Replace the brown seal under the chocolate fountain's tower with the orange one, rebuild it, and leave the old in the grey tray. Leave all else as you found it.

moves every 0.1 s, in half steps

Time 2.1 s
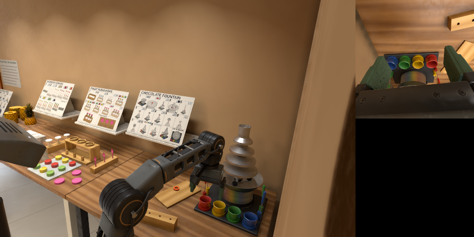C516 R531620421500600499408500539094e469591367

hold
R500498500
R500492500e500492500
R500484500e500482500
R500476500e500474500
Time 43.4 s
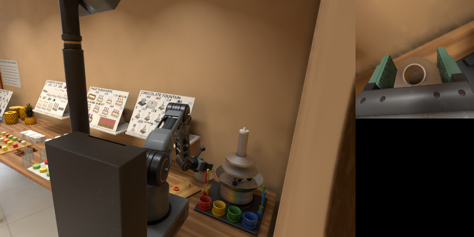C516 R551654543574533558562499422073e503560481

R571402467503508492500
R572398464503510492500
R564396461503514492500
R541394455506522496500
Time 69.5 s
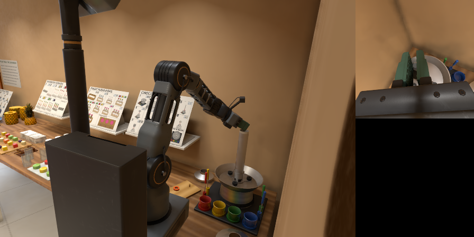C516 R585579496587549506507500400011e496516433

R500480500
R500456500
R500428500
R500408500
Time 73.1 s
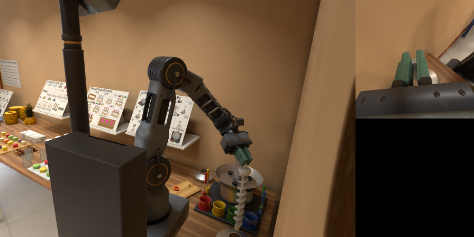C516 R563588419530548418406500466011e493513421

R498528499
hold
hold
hold
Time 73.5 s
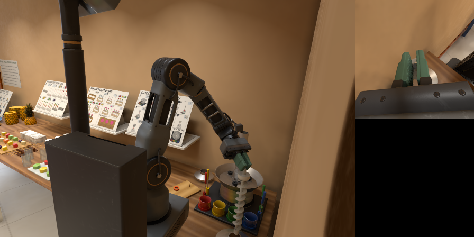C516 R563592418530548418406500466011e495514422

R501516503
R503532503
R503542503
R502542501
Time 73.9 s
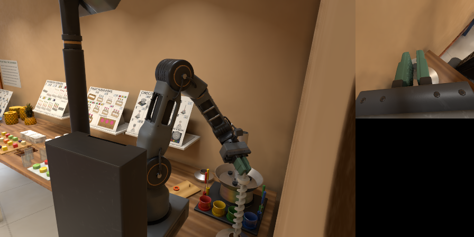C516 R564597419530548418406500466011e499515425

R500542500
R500540500
R500538500
R498532499
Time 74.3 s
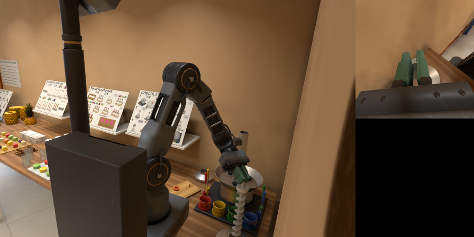C516 R564606419530548418406500466011e504517429

R498520499
hold
hold
hold
R502500501
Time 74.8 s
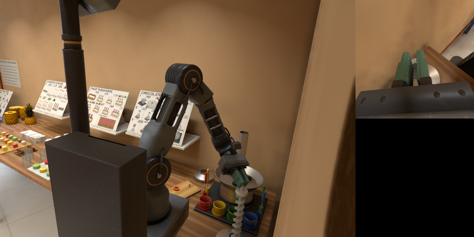C516 R563609419530549418406500466011e506518430

R500504500
R500508500
R500510500
R500510500
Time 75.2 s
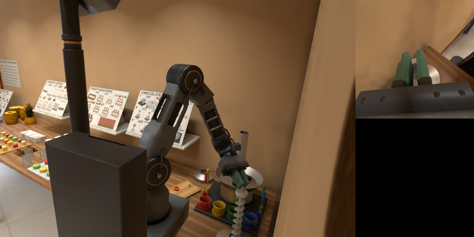C516 R563610419530548418406500466011e507519430

R500500500
hold
hold
hold
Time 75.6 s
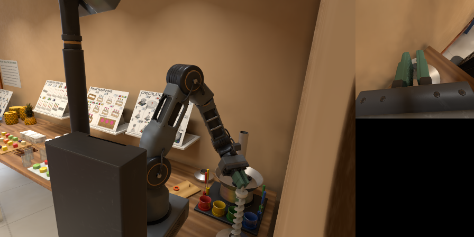C516 R563610419530548418406500466011e507519430

hold
hold
R500500500500500500522
hold
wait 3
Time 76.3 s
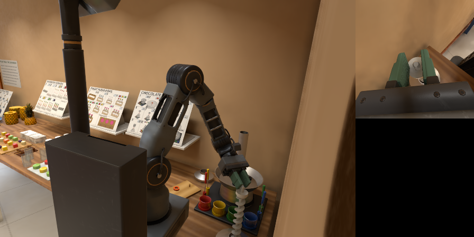C516 R563610419530548418406500466029e507519430

hold
hold
hold
R500480500
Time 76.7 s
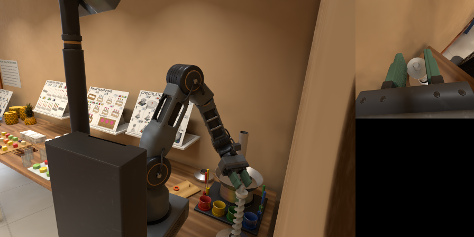C516 R563610419530548418406500466033e507519430

R499462502502502501540
R499468510505508498540
R497488522511514493540
R498512550519522488540
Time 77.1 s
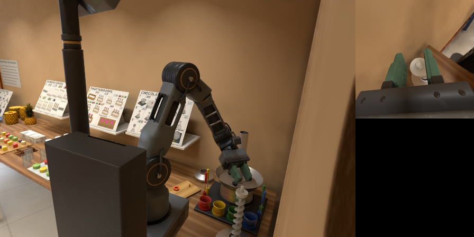C516 R563604421527551418404503471033e503517428

R493528574527530484540
R493540599534536482540
R494544616536538481532
R493544625536540481500
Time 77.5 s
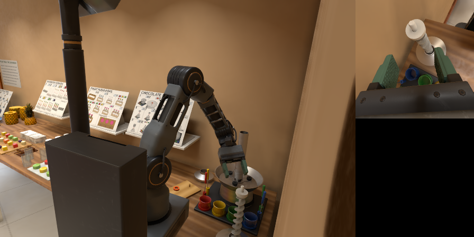C516 R562612441515566427402520498069e508521436

R492542626536540481500
R492540628534540480500
R492540628534540480500
R493540629536540481500
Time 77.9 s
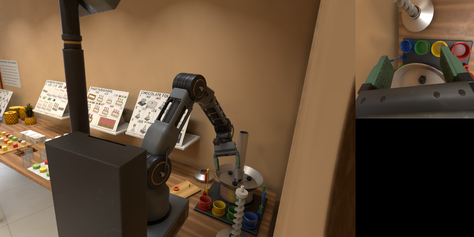C516 R560620468506581442410530532083e512528447

R496540628536540483500
R500540629534540482500
R507540627534542480500
R521540622536544481500
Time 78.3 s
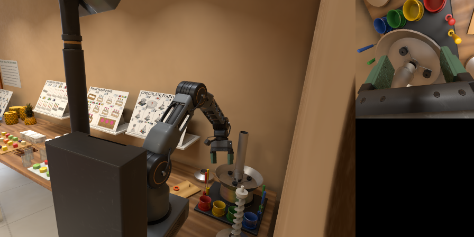C516 R560628495504592462429530564083e515537457

R542540612538546481500
R565540594538548481500
R577538577538548481500
R573536559535544485500
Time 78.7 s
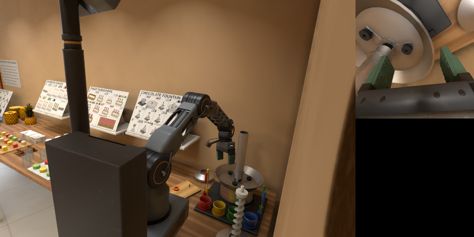C516 R571637516508599485459516590083e521548464

R560534542529536489500
R538538519517522493500
R518538502508510496500
R506526496
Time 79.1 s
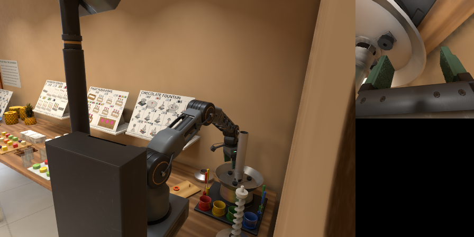C516 R580645521511599497477506597083e526556465

hold
hold
hold
R485506501
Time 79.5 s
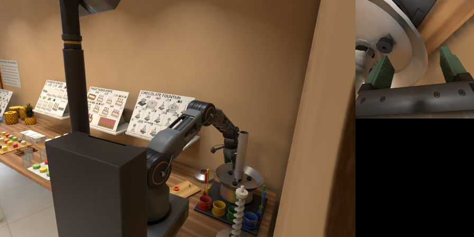C516 R580646521511599497477505597083e526556465

R472512503
R476516502
R492514499
R498512487
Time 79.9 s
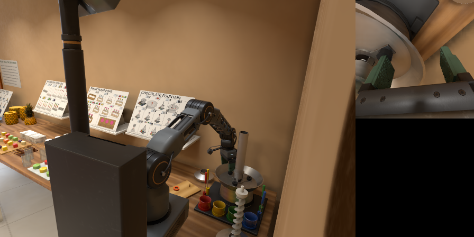C516 R576648521512599497477505597082e524555466

R498512476
R509514474
R523514483
R530514500
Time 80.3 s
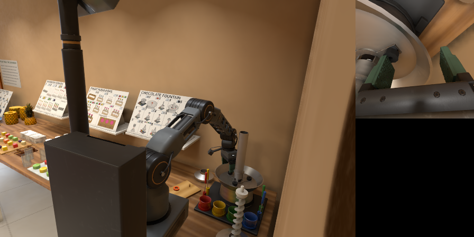C516 R577648518511599497478506597082e525554465

R528512516
R512512525
R493512527
R477510517
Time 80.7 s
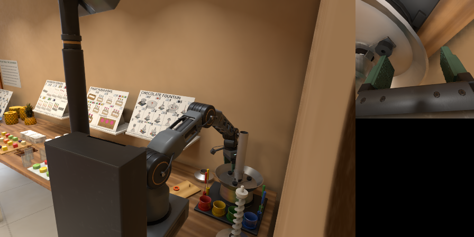C516 R579648521511599495478507597084e526558467

R470510502
R476512485
R488512473
R509512474
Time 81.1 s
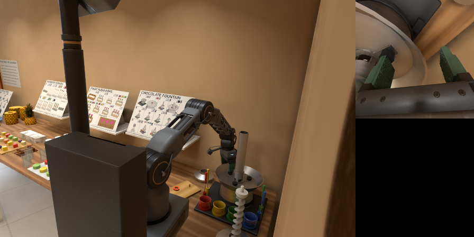C516 R575648520512599497477506597082e524554466

R525512483
R532510500
R528510518
R509510529
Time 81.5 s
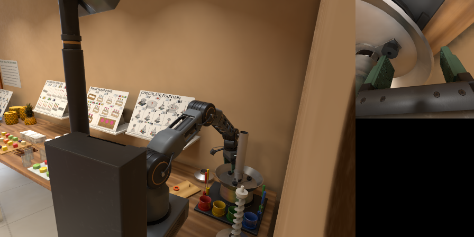C516 R579648519510599495478507597083e527557466

R492510529
R477510517
R470510500
R479510482
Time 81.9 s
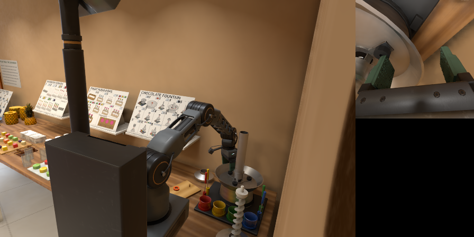C516 R577648522512599496477506597083e525556467

R493510472
R513510475
R527512484
R531510502
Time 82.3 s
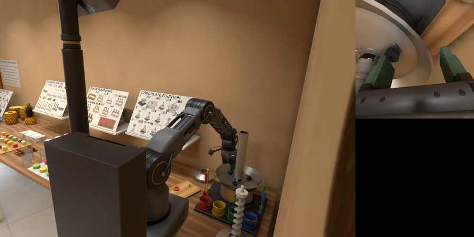C516 R577648518511599496477506597083e525554465

R525510519
R505510529
R488510530
R476510515
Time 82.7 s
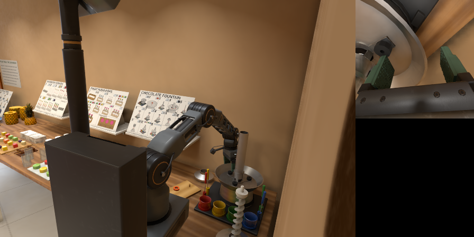C516 R579647522511599496477507597083e526558467

R471510498
R479510482
R493510472
R513510475
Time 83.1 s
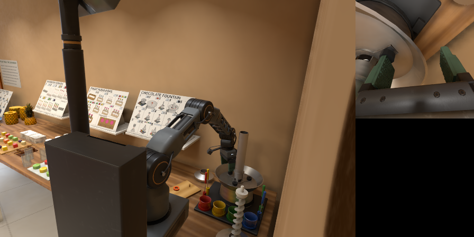C516 R575647520512599497477506597082e524553465

R527510484
R531510502
R525510519
R507510530
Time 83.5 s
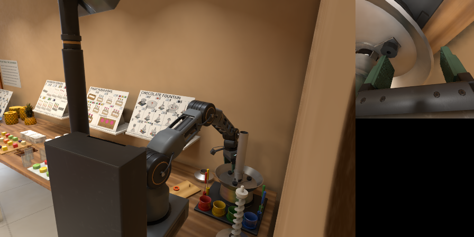C516 R580647519511599496478506597083e527557465

R488510528
R476510515
R471510498
R479510482
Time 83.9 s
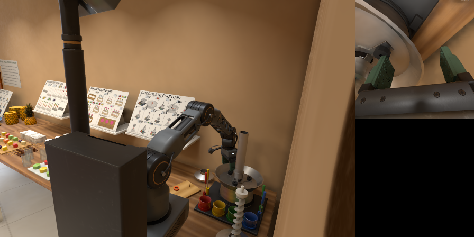C516 R577647522512599496477506597083e525556467

R493510472
R513510475
R527510484
R531512502
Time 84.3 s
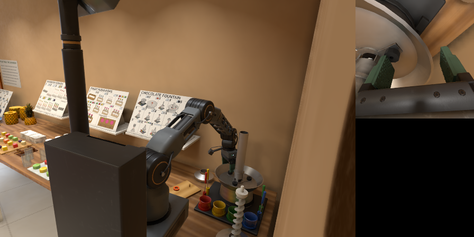C516 R577647518511599496477506597083e525554465

R525512519
R507510530
R490510530
R475510517
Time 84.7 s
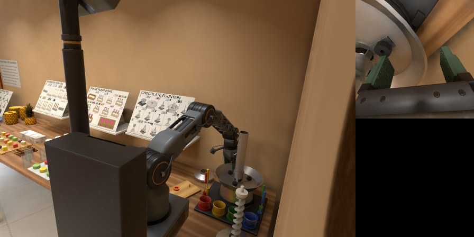C516 R579647522511599496477507597083e526558467

R471512498
R479510482
R491512471
R513512475
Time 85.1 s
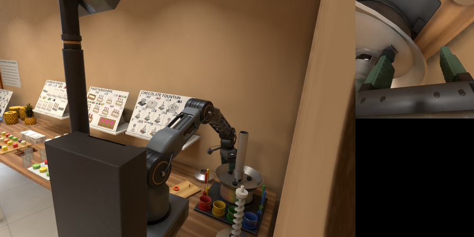C516 R575647520512599497477506597082e524553465

R525512483
R527512501
R519512517
R511512517
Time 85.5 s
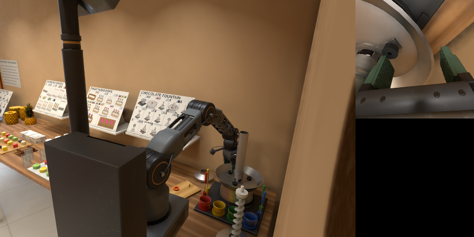C516 R579647519511599496478507597083e526556465

R505512510
hold
hold
R497512516
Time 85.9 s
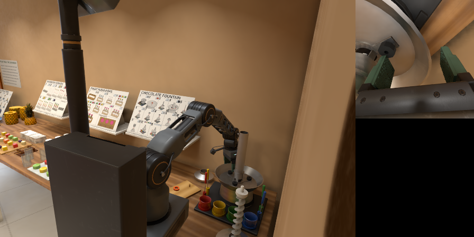C516 R579647520511599495478507597083e526557466

R491510525
R479512518
R472512501
R478512484
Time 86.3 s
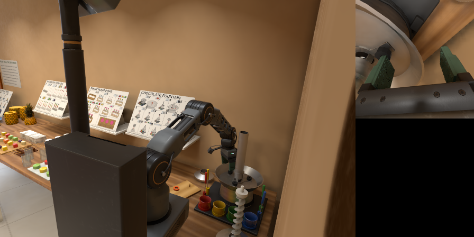C516 R576647521512599496477507597083e525556467

R492512474
R513512475
R527512482
R531512502
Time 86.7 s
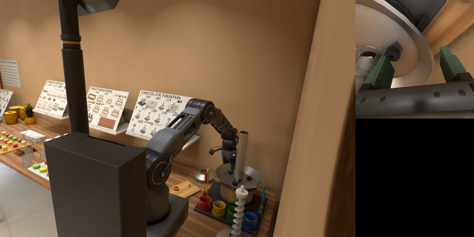C516 R578647518511599496477506597083e525554465

R525512519
R509504522
R495496520
R493488508
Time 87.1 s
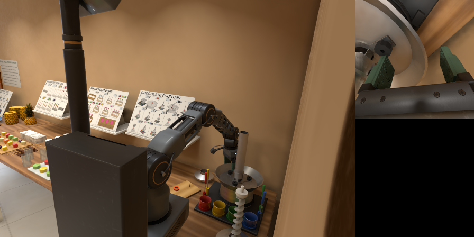C516 R580647521511599496477506597083e526557466

R503484499
R508490494
hold
hold
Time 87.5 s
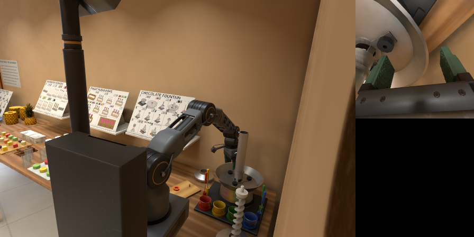C516 R580645521511599497477505597083e526555465

hold
R498486495499512502460
R494474492497526501460
R491472484496540501460
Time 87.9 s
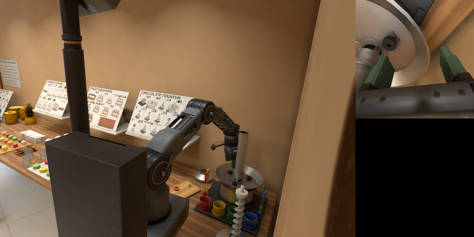C516 R579641519510599495490506599083e526554465

R488478481492552499500
R488482479491556495500
R488488481491556489460
R488494481492556487468
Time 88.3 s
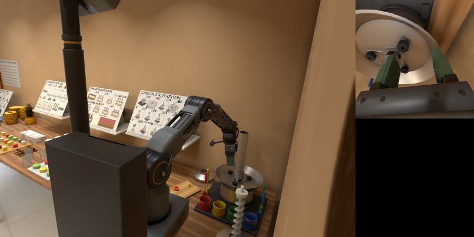C516 R577638515512598485531511595054e524551464

R489496482494556485500
R491500482497556484500
R493504483498556482500
R497508484500556481500
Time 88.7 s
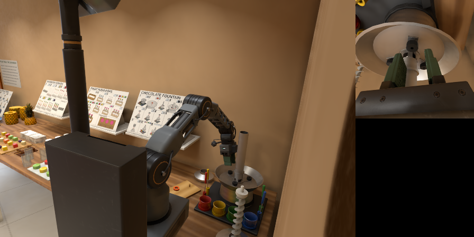C516 R575638511516596477568507573035e522549464

R499514485501552484500
R500522487502538488500
R504530489502522494500
R505522493
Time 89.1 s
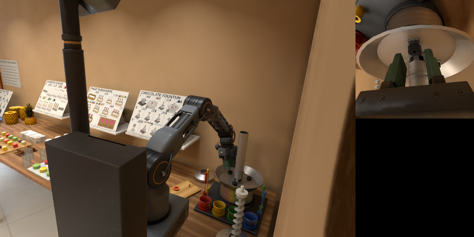C516 R576643509517595474584500555035e522551465

R501508496500502500500
hold
hold
R503512499
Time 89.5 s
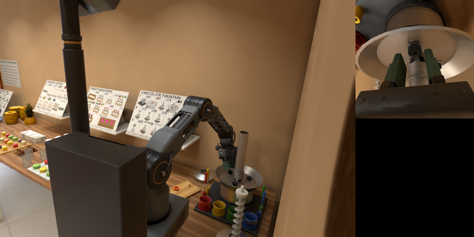C516 R576643508517595474584500555035e523551465

R503522497
R501524496
R501522498
R501514498
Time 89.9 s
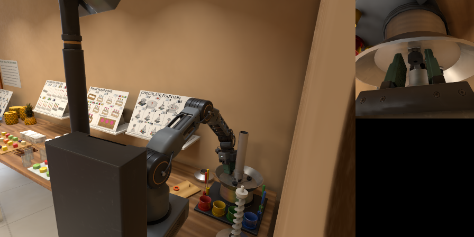C516 R576648508517595474584500555035e524554466

hold
hold
R500500500500500500482
hold
hold
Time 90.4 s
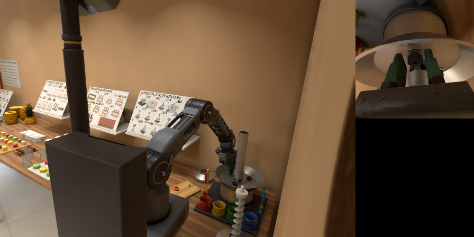C516 R576649508517595474584500555030e524554466

hold
hold
hold
R498500499500498500493
R498500499500486500500
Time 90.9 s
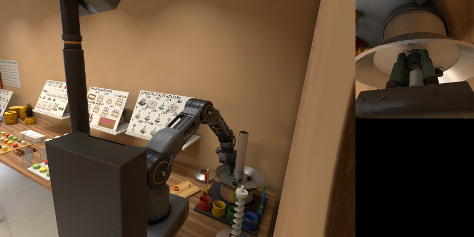C516 R576649508517595474583500555023e524554466

R500500500500474500500
R500500500500468500500
R500498500500466500500
R500498500500464500500
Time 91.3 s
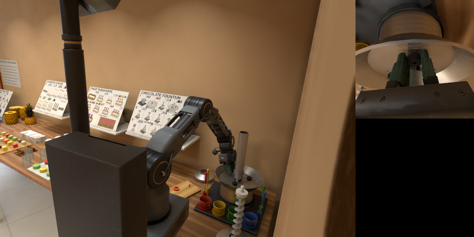C516 R576649508522595479569500572023e523551465

R500498500500466500500
R500500500500468500500
R498500499500472500500
R498500499500482500500
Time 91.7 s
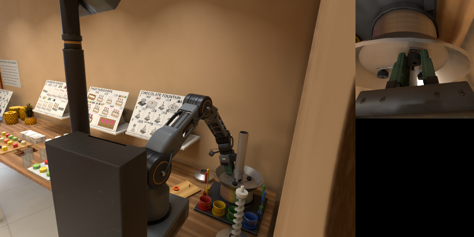C516 R576649508527595485550499586023e522548464

hold
R498500499
hold
hold
R498496499
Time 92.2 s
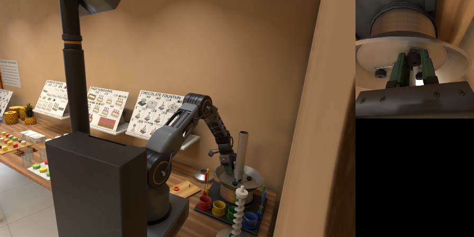C516 R576649508527595486548499588023e522548463

R498494499
R498494499
hold
hold
hold
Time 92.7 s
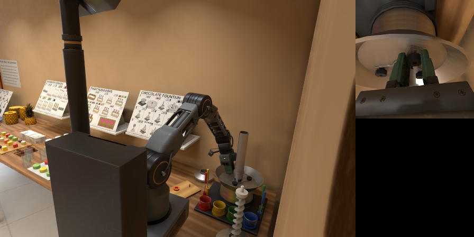C516 R576648508527595486548499588023e521548463

R508486503500510500500
R518478504500522500500
R532482507500540500500
R544494507499556502500
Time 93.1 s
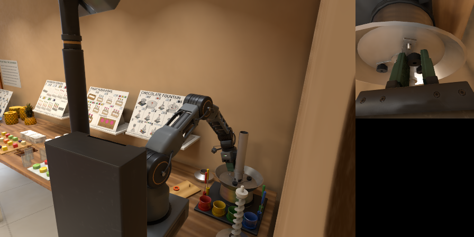C516 R580644509525595481562499579023e523550464

R552504503500564500500
R550514496500560500500
R534526493500544500500
R521532495500526500500
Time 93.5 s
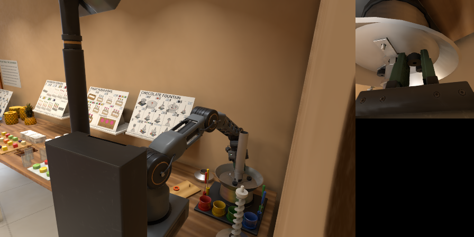C516 R589647509514595473588500547023e530564466

R509522499
hold
hold
hold
R500502500
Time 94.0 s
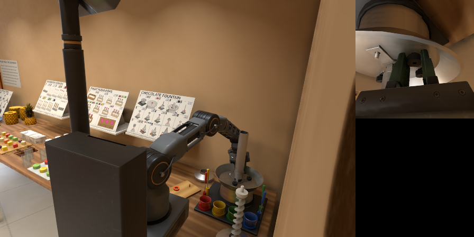C516 R591650509513595472590500543023e532567466

R500506500
R501508498
R500500500
hold
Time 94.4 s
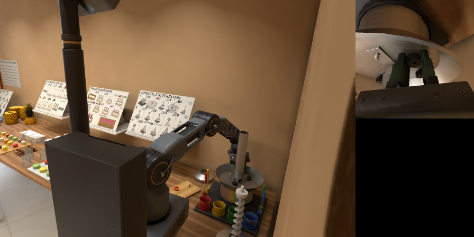C516 R590650509513595472590500543023e532567466

hold
hold
hold
hold
R500500500500500500512
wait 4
